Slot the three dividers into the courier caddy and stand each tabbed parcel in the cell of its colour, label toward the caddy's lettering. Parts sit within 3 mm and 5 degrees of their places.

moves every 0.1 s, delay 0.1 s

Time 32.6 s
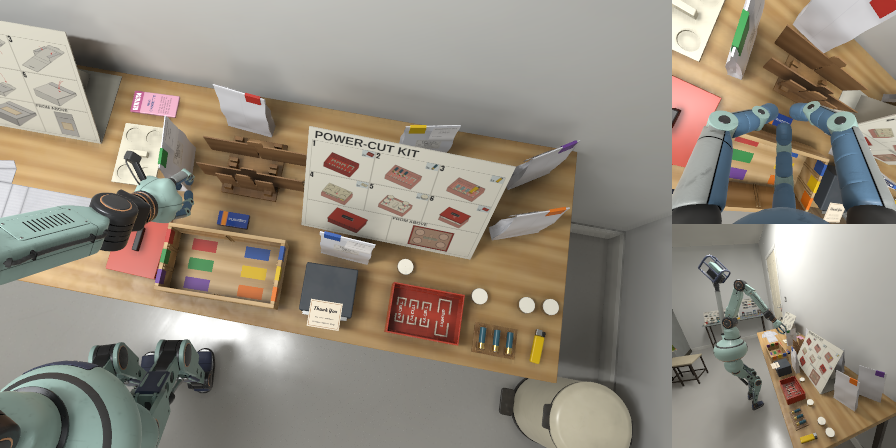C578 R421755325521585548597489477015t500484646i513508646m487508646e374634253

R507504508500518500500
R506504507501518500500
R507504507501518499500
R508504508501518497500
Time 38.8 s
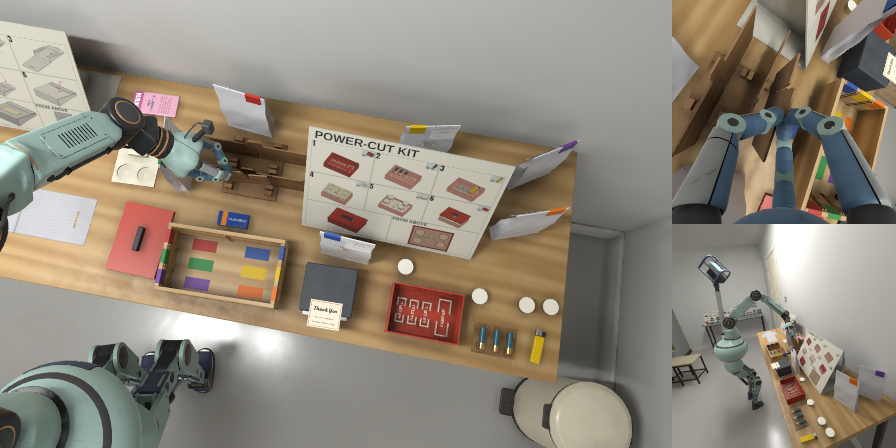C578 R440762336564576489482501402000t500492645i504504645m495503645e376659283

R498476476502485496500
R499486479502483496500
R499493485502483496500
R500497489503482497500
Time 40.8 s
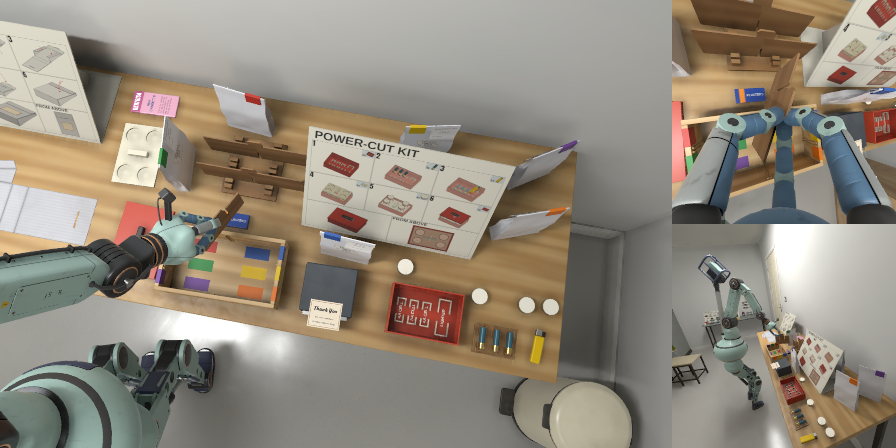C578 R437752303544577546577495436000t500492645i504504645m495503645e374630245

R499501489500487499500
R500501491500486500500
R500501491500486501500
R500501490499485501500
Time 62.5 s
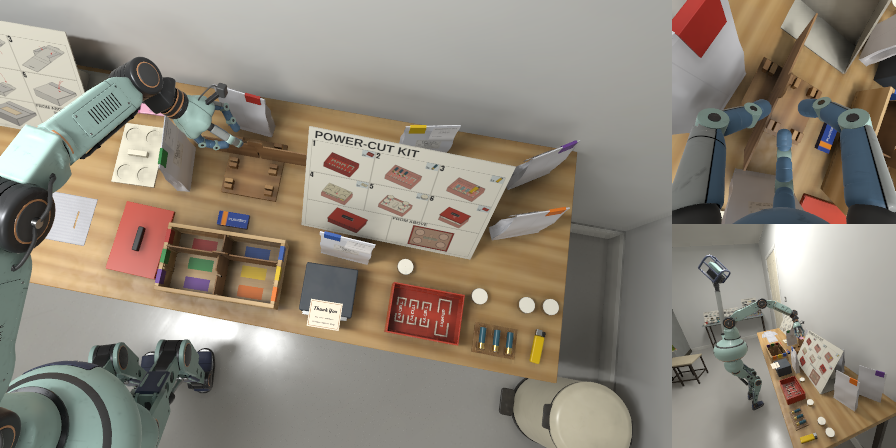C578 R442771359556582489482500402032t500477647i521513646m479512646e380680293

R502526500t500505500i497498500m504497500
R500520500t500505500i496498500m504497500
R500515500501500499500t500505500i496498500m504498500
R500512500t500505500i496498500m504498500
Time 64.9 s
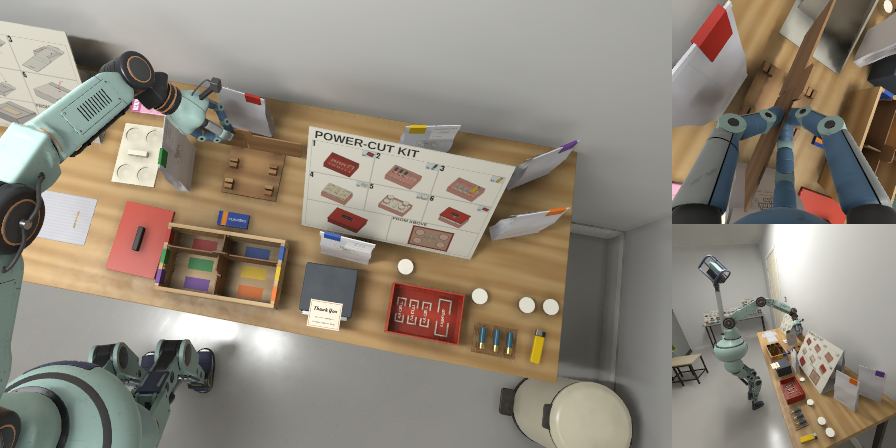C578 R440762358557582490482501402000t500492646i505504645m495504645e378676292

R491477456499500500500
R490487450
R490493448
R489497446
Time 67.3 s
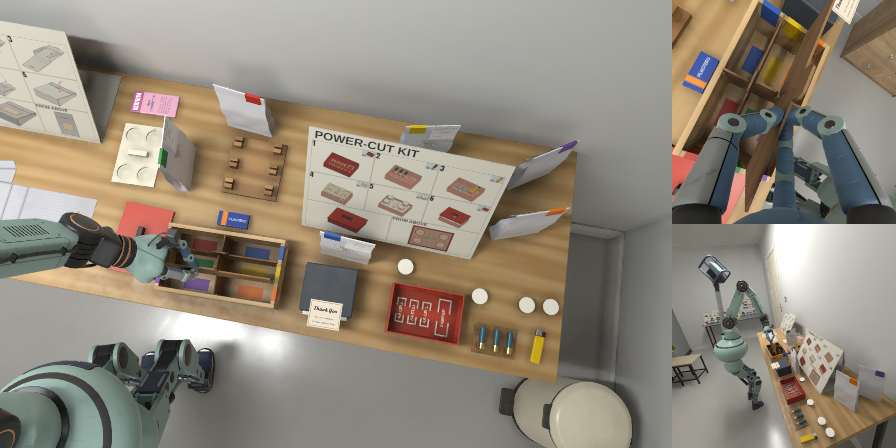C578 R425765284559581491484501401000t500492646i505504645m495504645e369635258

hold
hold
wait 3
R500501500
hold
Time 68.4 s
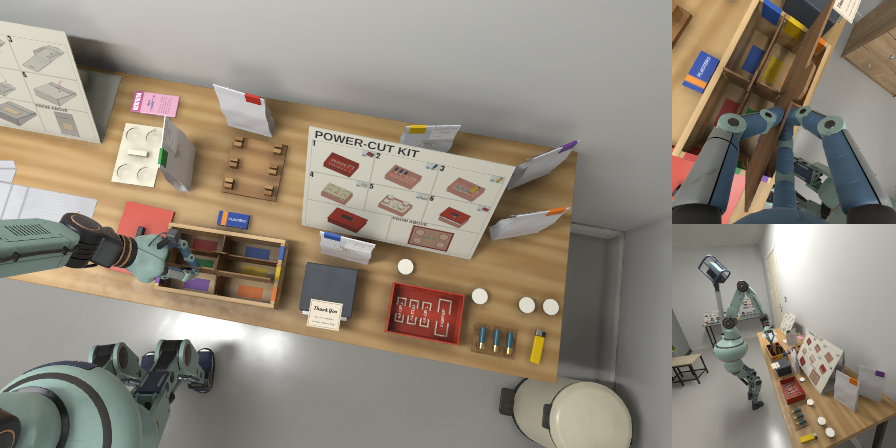C578 R425766284559581491484501401000t500492646i505504645m495504645e370636259

R500501500
R500502501
R500503501
hold
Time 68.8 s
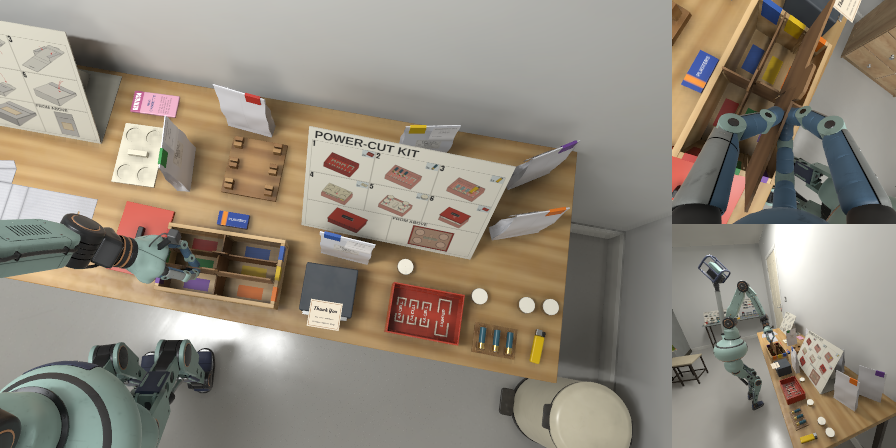C578 R425766284559581491484501401000t500492646i505504645m495504645e370636260

hold
hold
R499501499
R499503500
R500504500
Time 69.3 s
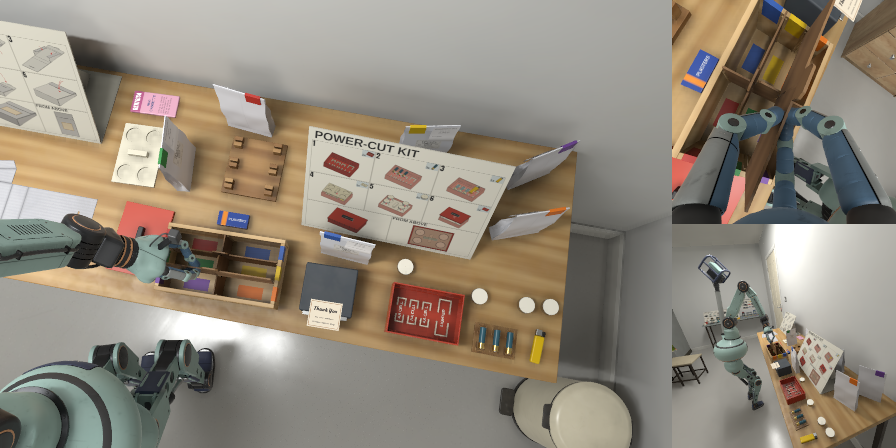C578 R425767284559581491484501401000t500492646i505504645m495504645e370637260

R500503500
R499502500
hold
hold
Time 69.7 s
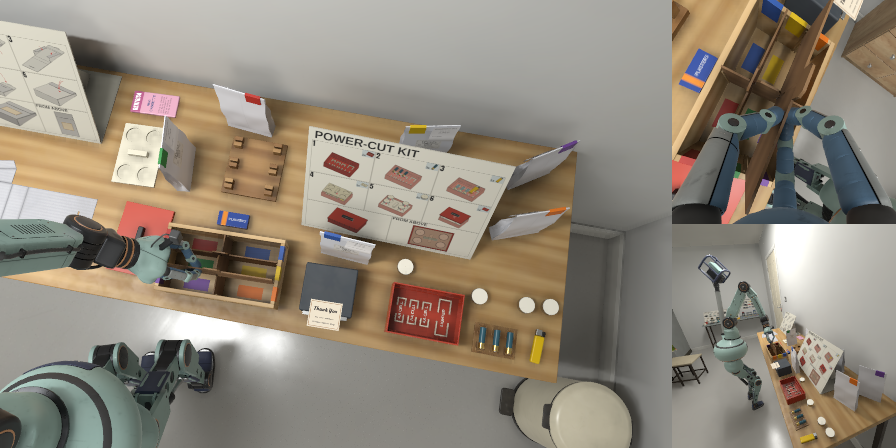C578 R425768284559581491484501401000t500492646i505504646m496504645e371638261

R499497500
R499494500
R499495500
hold
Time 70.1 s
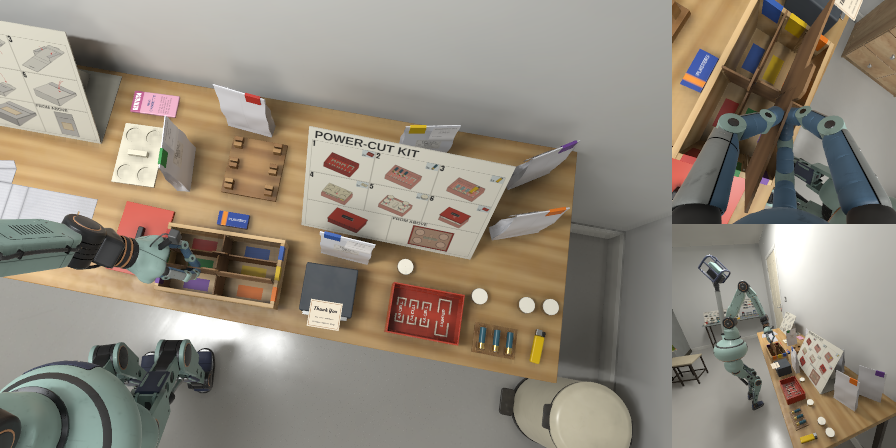C578 R425767284559581491484501401000t500492646i505504645m495504645e370637260

hold
R500500501500501499500
hold
R500501500
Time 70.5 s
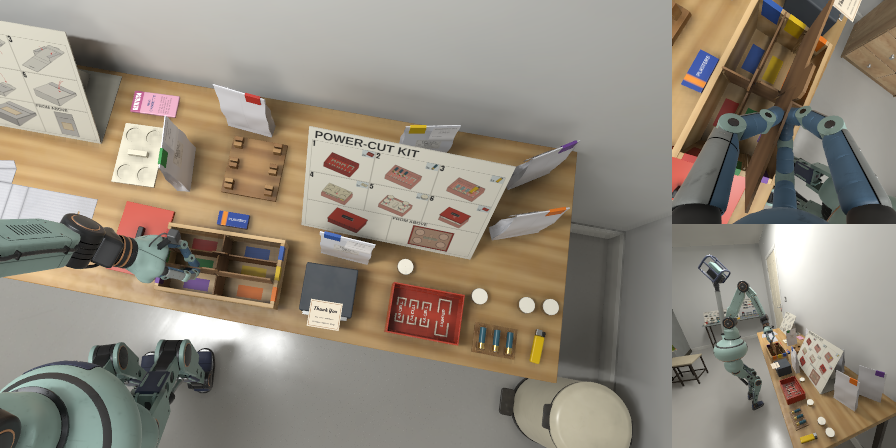C578 R425767284559580491483501401000t500492646i505504645m495504645e370637260

R500502500
hold
hold
hold
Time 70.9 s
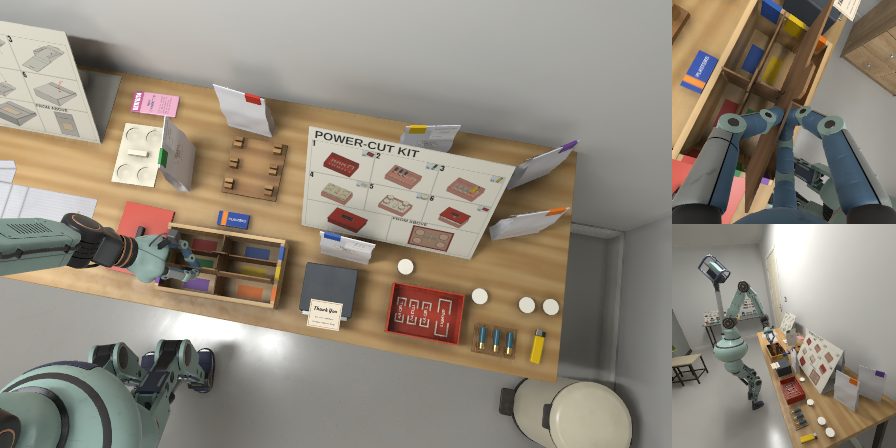C578 R425767284559580491483501401000t500492646i505504645m495504645e370637261

R500501500
R500502500
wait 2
R499501500
hold
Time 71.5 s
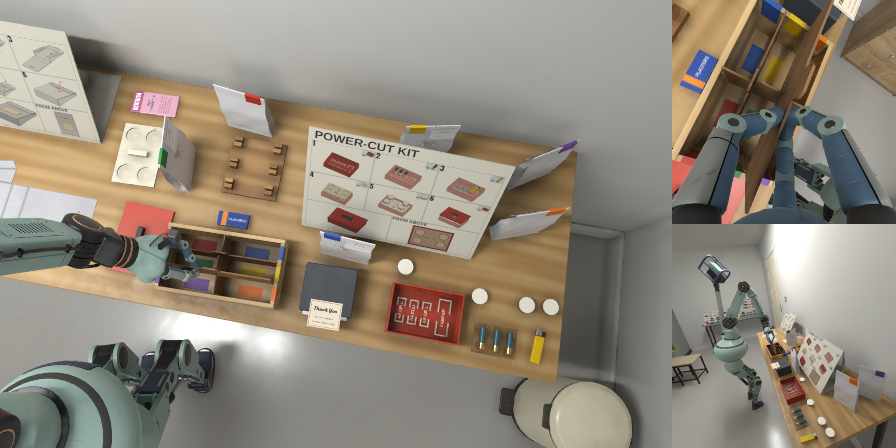C578 R425768284559580491483502401000t500492646i505504645m495504645e370637261

R500501500
R499502500
R499502500
R499502500
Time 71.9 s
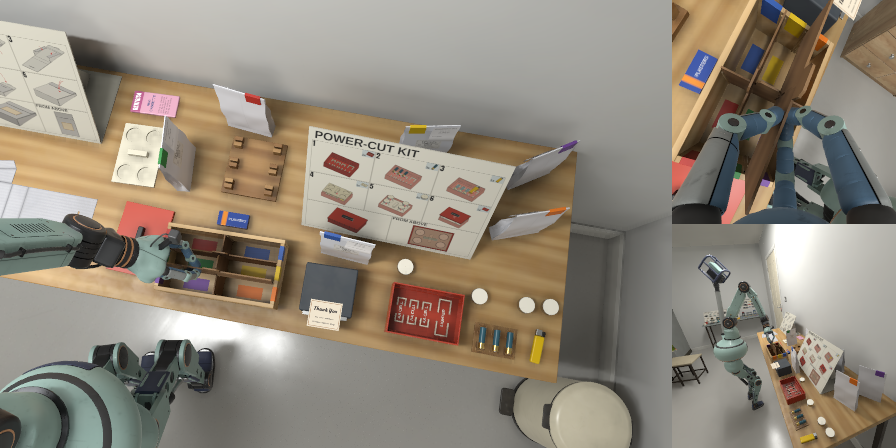C578 R425768284559580491483501401000t500492646i505504646m496504645e371638261

hold
hold
hold
R499497500
R499493500
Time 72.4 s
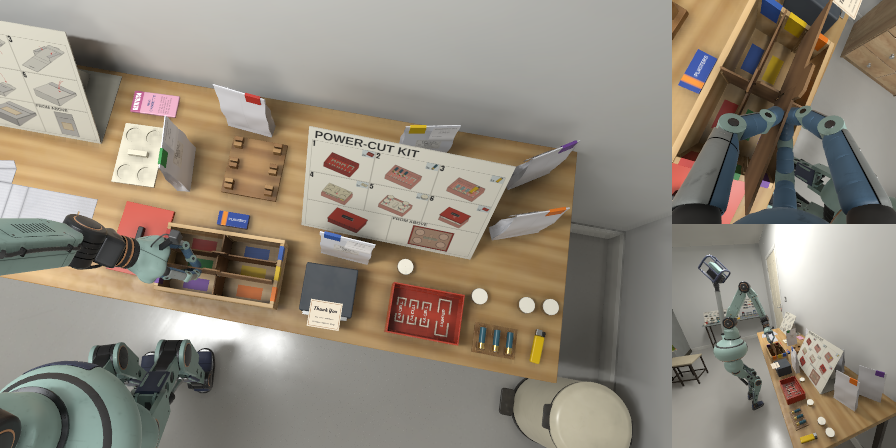C578 R425768284559580491483501401000t500492646i505504646m496504645e371638262

R499494500
hold
hold
R500500501500500499500
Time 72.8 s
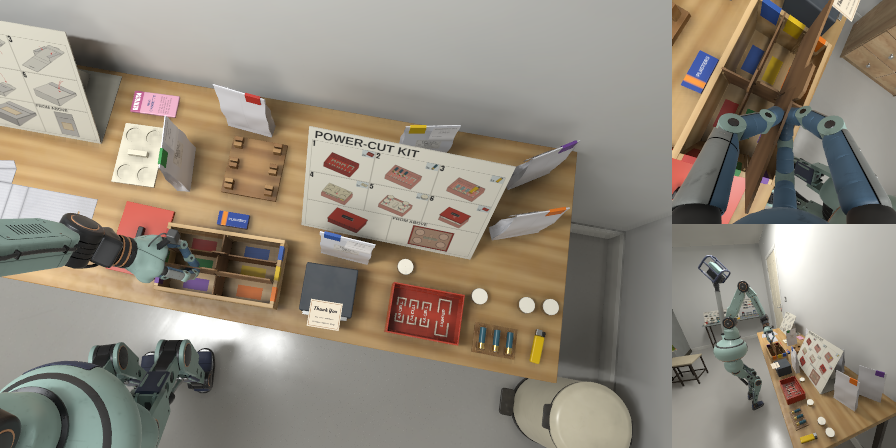C578 R425767284559580491483502401000t500492646i505504645m495504645e370637260

R499500501500500498500
R499501500
R500502499
hold
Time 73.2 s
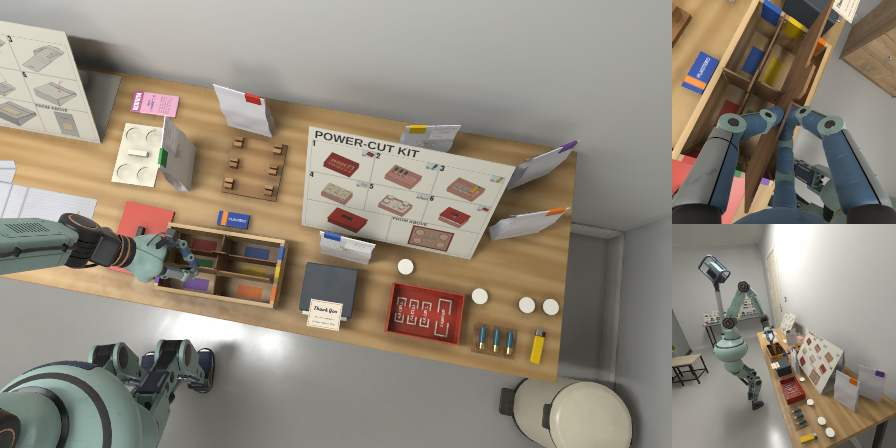C578 R424767284560579491483502401000t500492646i505504645m495504645e370637261

hold
R500500500
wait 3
R500501500
hold
hold
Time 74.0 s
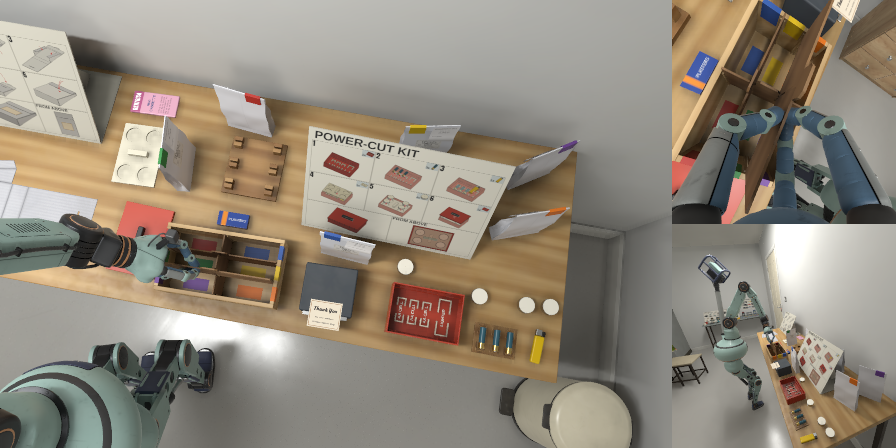C578 R424767284560579491483502401000t500492646i505504645m495504645e370638261

hold
R500501500
hold
R500501500
R499502500
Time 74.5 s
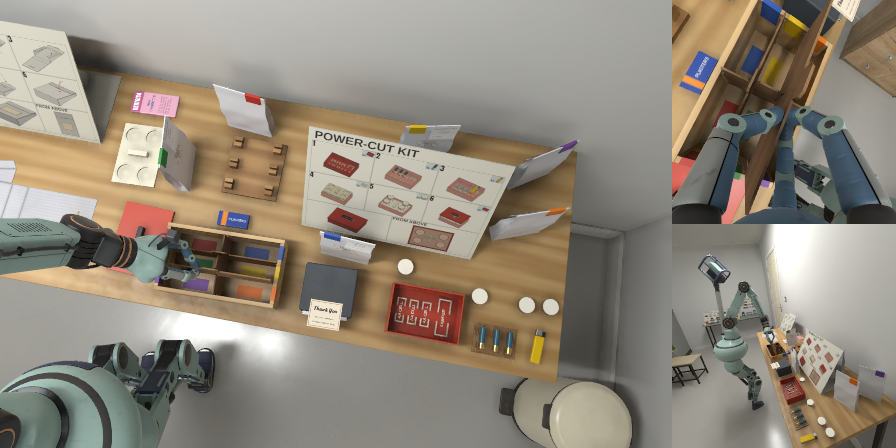C578 R425768284560579491483502401000t500492646i505504645m496504645e370638262

R499502500
hold
R499501500
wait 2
R499496500
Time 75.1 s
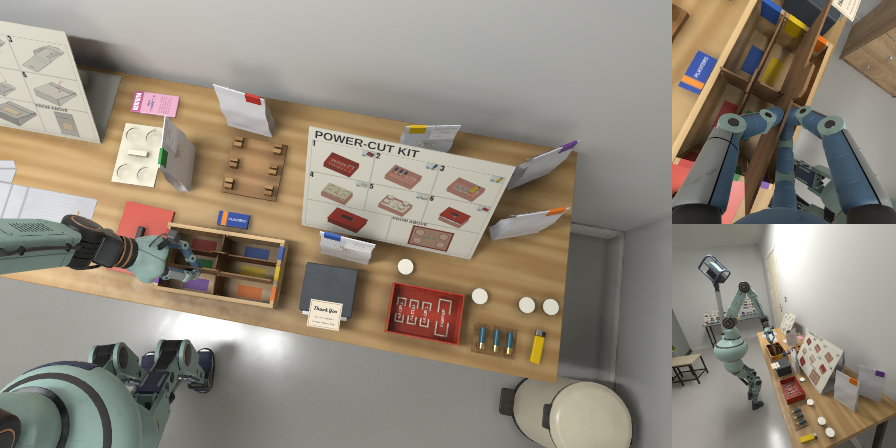C578 R425768284560579491483502401000t500492646i505504646m496504644e370638262

R499493500
R499494500
R499498501
R499500501
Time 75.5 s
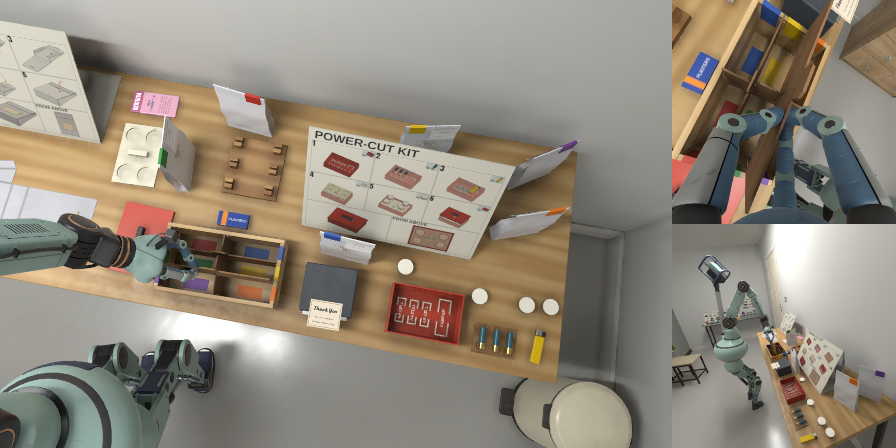C578 R424766284560579491483502401000t500492646i505504645m496504645e369637260

hold
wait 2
R501501499
R501502499
R500502500
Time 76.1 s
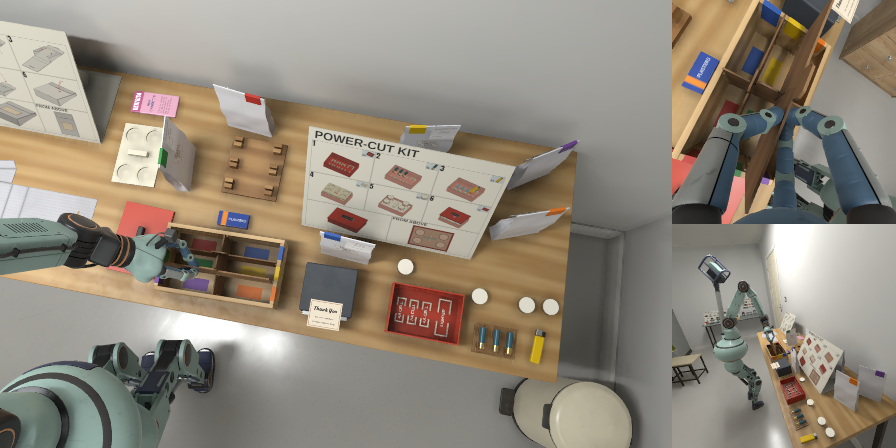C578 R424767284560579491483502401000t500492646i505504645m496504645e369637261

R500501500
hold
hold
R500502500
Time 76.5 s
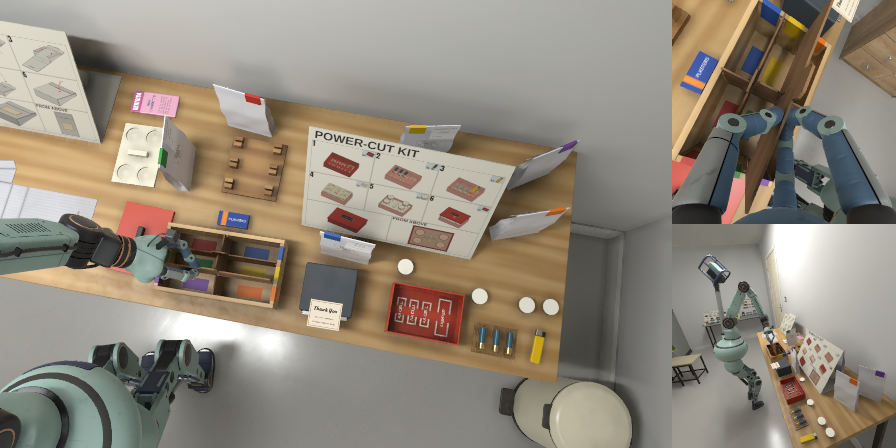C578 R424767284560579491483502401000t500492646i505504645m496504645e370637261

R500503500
R500503500
R500503500
hold
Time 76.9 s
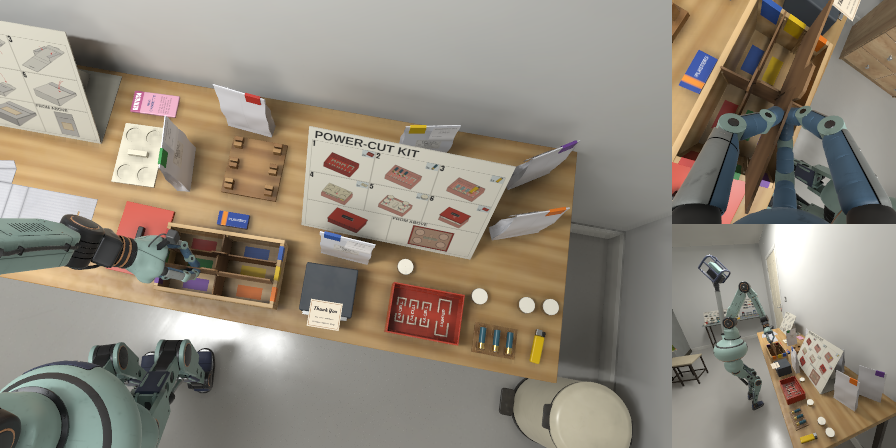C578 R424768284560579491483502401000t500492646i505504645m496504645e370638262

hold
hold
R499503500500500498500
R498508500500500497500
R498517500
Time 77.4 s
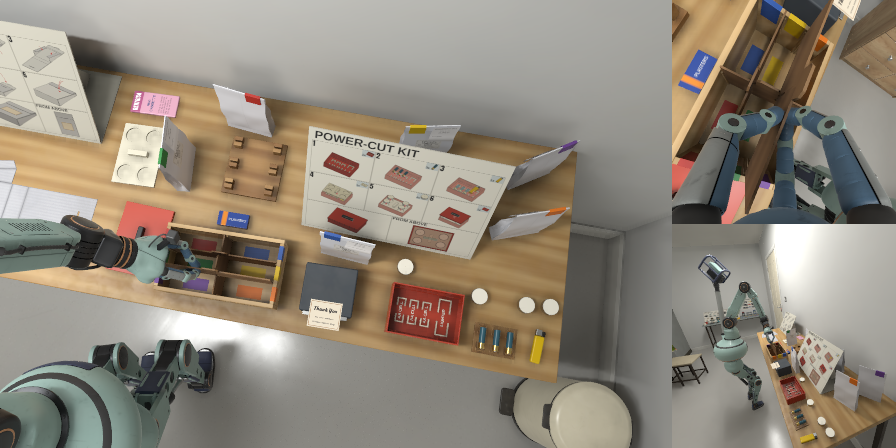C578 R424769284561579491483502401000t500492646i505504645m496504645e370639263

R499524500
R500527500
R500525500501500500500
R500520500
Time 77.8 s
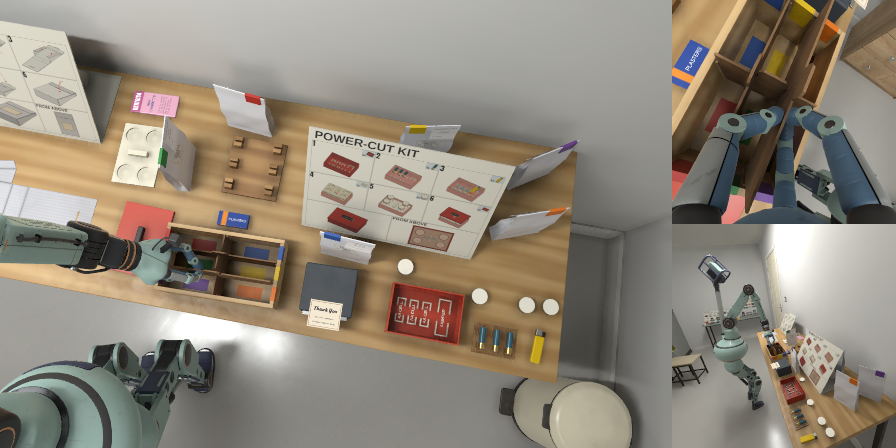C578 R424778284562578491483502401000t500492646i505504645m496504645e373646271

R500514500
R500507500
hold
hold
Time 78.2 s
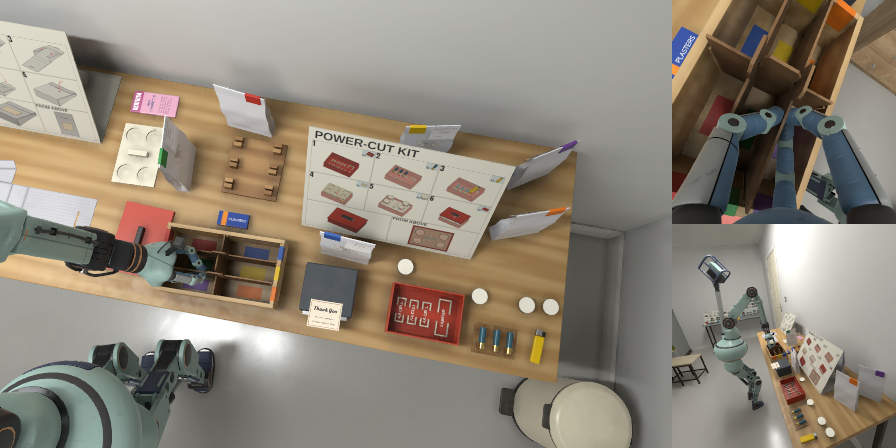C578 R424785284563578491483503402000t500492646i505504645m496504645e375651276

R500500499t500520487i476485480m523485481
R500500498t500507497i491495495m508495495
Rt500499500i501500500m499501500
Rt500497500i503502500m498502500
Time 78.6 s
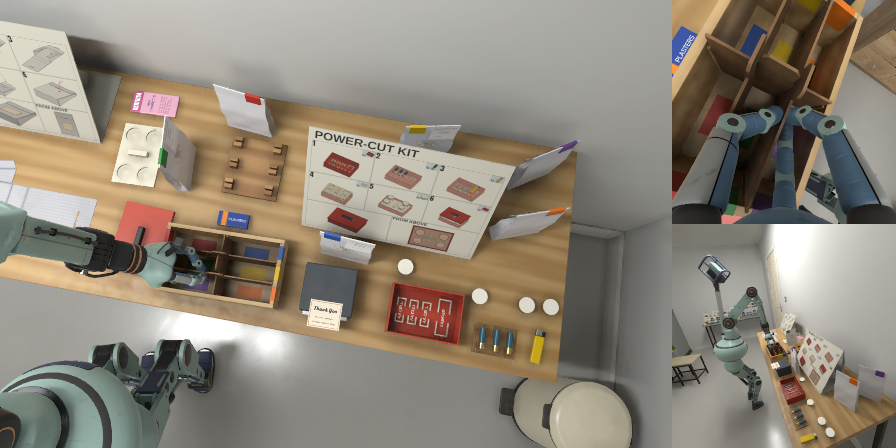C578 R424785284562578492483503402000t500490647i506504646m495505645e375651276

Rt500496499i504502499m496502499
Rt500495499i506503500m495502500
Rt500495500m494502502
R500497500t500493501i508504501m491504502
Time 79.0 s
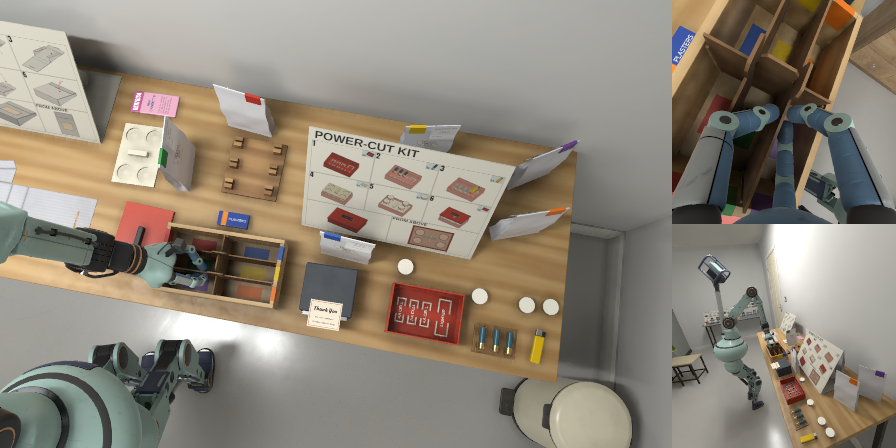C578 R424785283562578491483503402011t500485646i511507646m490507645e375651276

R500486500t500487501i513507501m486507502
R499474502500499500500m488506500
R497465508502494499500
R496462514504488497500
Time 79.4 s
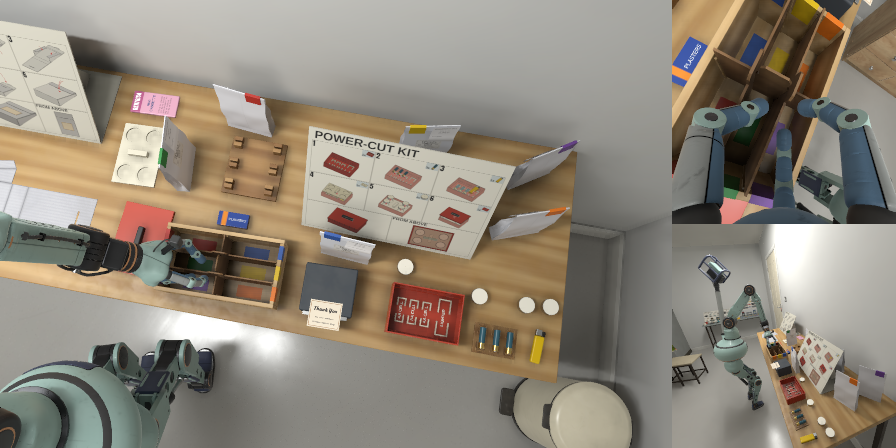C578 R424777284563578493485503401038t500472647i523513647m477513647e373646271

R495470519503484497500
R494479521502482498500
R495486521501482498500
R495490519500482498500
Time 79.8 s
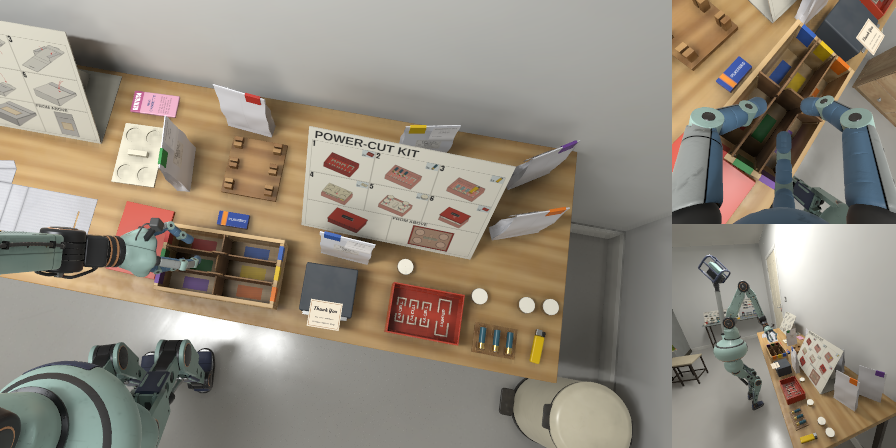C578 R421764294565575514512508401041t500471647i525514647m475514646e367636260

R495492518500482498500
R495492519500481498500
R496492519500482498500
R496493519500482498500
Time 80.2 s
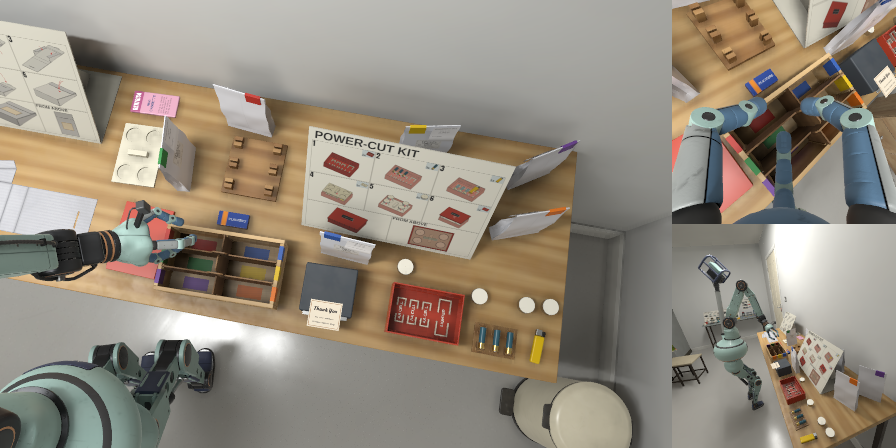C578 R419761302562573529536506407041t500471647i525514647m475514646e366634257

R496493520501482498500
R495493520501482499500
R495493520501481499500
R495493520501481498500
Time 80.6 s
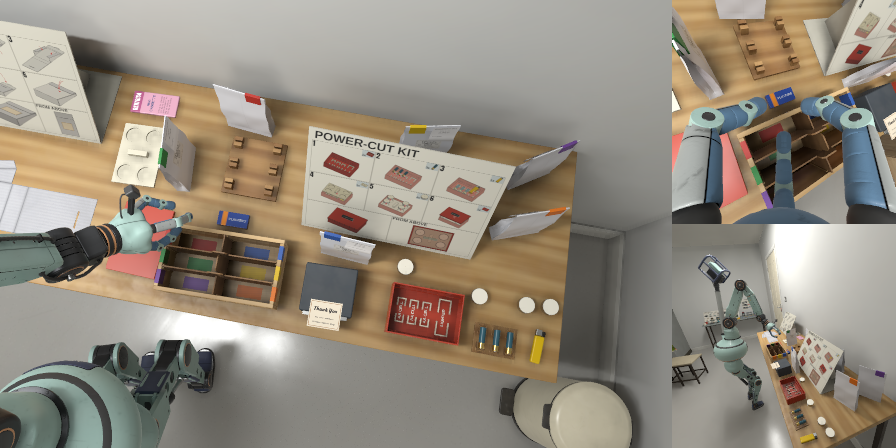C578 R417758311554571545560505420042t500471647i525514647m475514646e367633255

R495493521501481498500
R495493522501481498500
R495492522501482498500
R495492522501482498500
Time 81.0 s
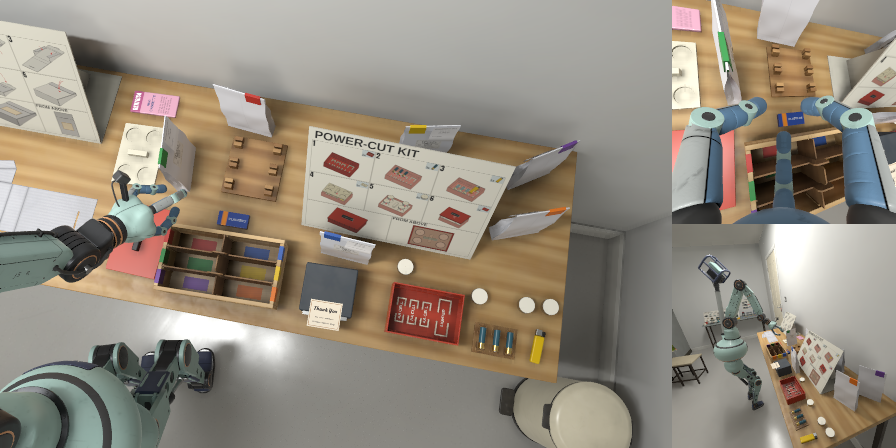C578 R414755320542569559580504440042t500471647i525514647m475514646e368632254

R495492522501482498500
R494492523501481498500
R495492524502481498500
R495492525502482498500
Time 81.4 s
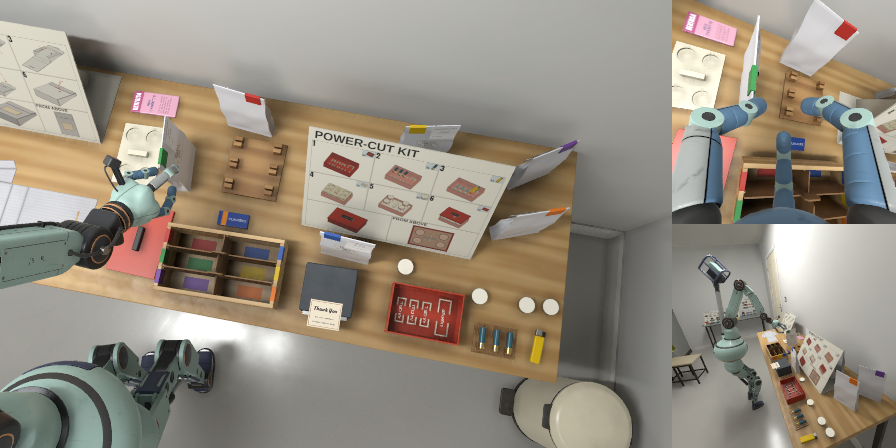C578 R412751330527567569593501463042t500471647i525514647m475514646e370633253

R493492528502482498500
R492492530502483498500
R493497528501487499500
R494502523501491500500
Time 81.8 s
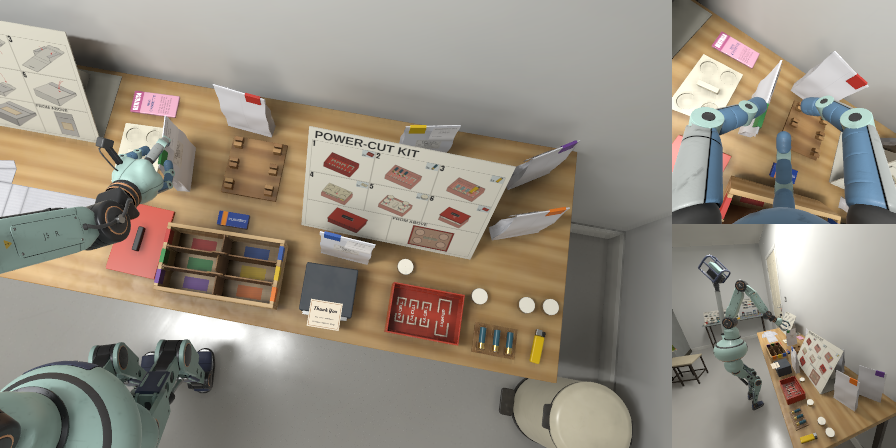C578 R409748343511565575599499487042t500471647i525514647m475514646e373635256

R497502513
hold
R500500499
hold
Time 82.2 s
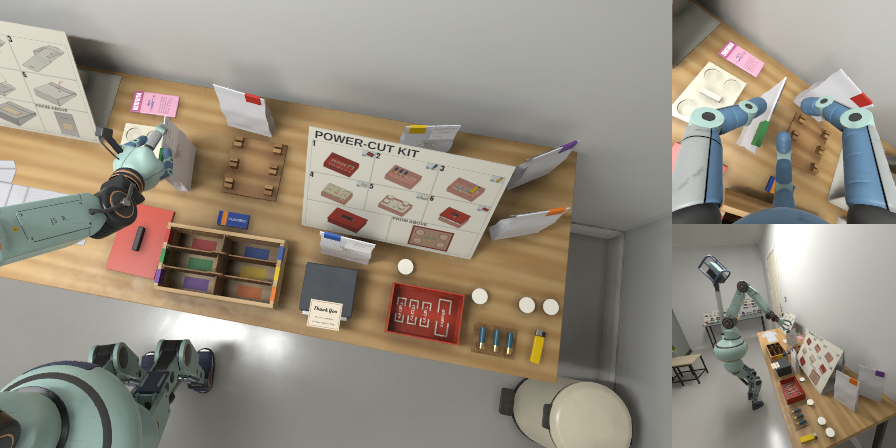C578 R407748347506564576600499493042t500471647i525514647m475514646e375637259

R500502501t500506500i495497500m504498501
R500508506
R500515510t500506500i495497500m504498500
R500521511t500506500i495497500m505497500
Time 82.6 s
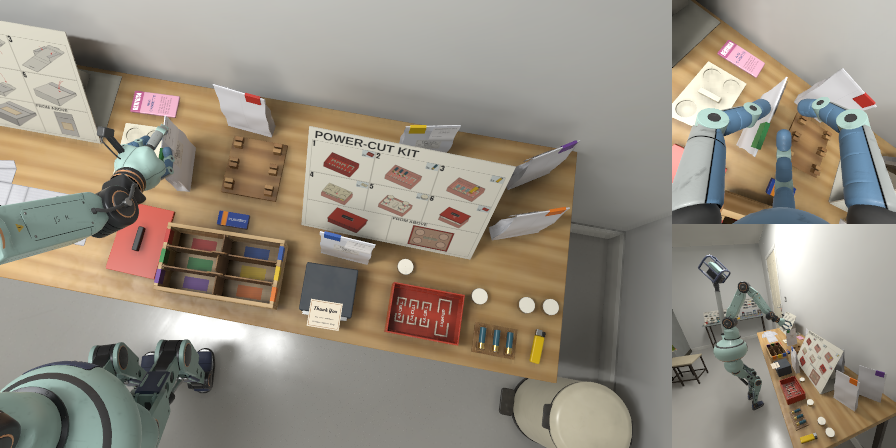C578 R407751349506564576600499493033t500476647i521512647m478513647e375638260

R500523509t500506500i495497500m505497500
R500520505t500506500i495497500m505497500
R500515502t500506500i495497500m505497500
R500512500t500506500i495497500m505497500
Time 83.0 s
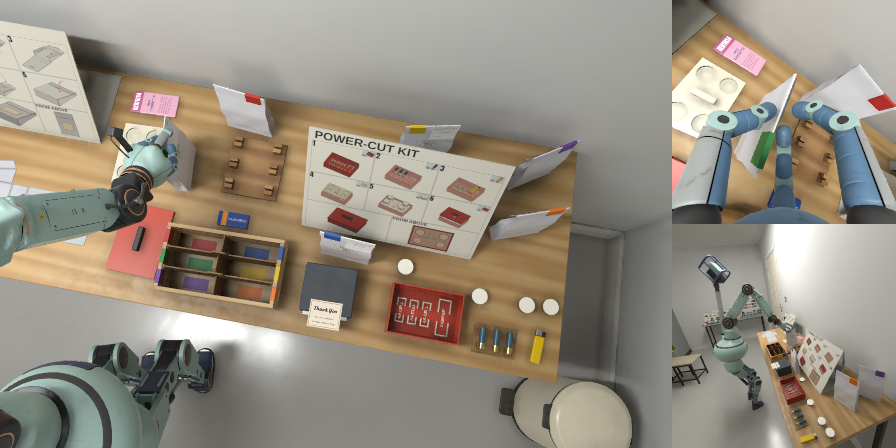C578 R407760352506564576600499493020t500483647i515509647m483510647e378644267

R500508500t500506500i495497500m505497500
R500505500t500501499i497498499m501499499
Rt500506497i494495496m505495497
Rt500511494i489492493m509492494
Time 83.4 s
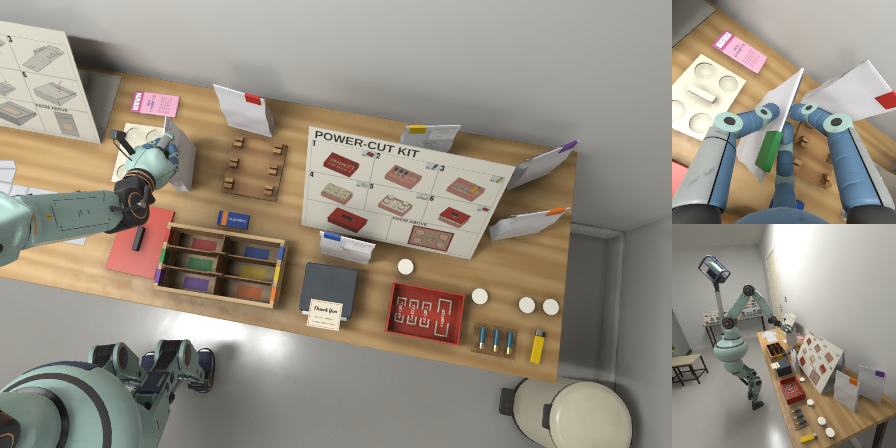C578 R407762352506564576600499493013t500485648i511507647m488509647e379646269

Rt500515492i486491491m512490492
Ri489491493m511490493
Rt500514493i493491494m507489494
Ri494490495m506489495
hold
Ri495489495m505488495
hold
R500498500
R500486500i496489495m504488495
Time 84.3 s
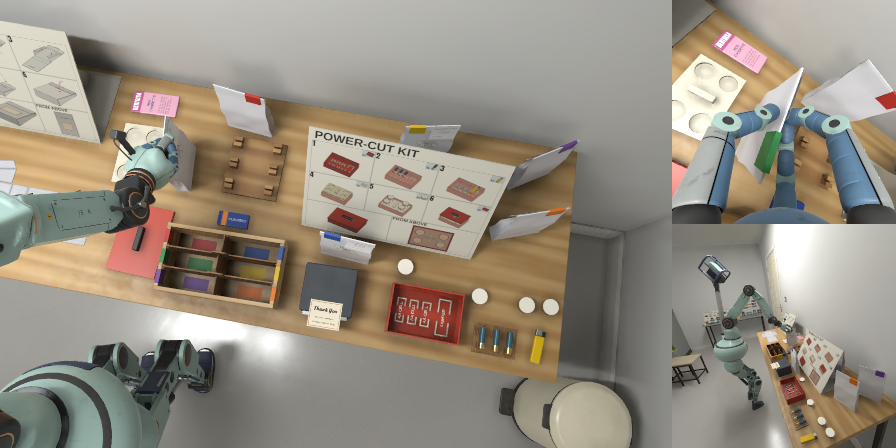C578 R407762352506564576600499493006t500486647i506506645m492508645e379647269

R500473500
R500463498501504499500
R500460495502509497500t500515492i497489495m503488495
R501459490502513497500
